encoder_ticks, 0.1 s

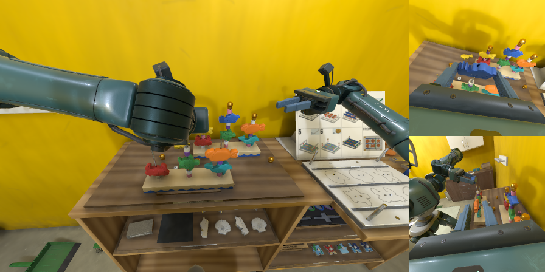R joints 83 52 -60 58 -24 99 -73, 511 -271 272, -14 98 -15, 99 15 0, 27. L joints 123 23 -94 125 -119 93 104, 447 31 248, 87 -1 -50, 0 -100 2, 81. Torso joints 279. Base. Camera 119 -5 410, 86 -4 -52, -5 -100 0
2990,2644,1364,2707,1779,3174,1213,27,3446,2304,981,3475,698,3103,3228,81,279,0,0,2048

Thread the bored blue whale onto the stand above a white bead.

2990,2644,1364,2707,1779,3174,1213,27,3442,2303,977,3478,693,3103,3233,78,279,0,0,2048
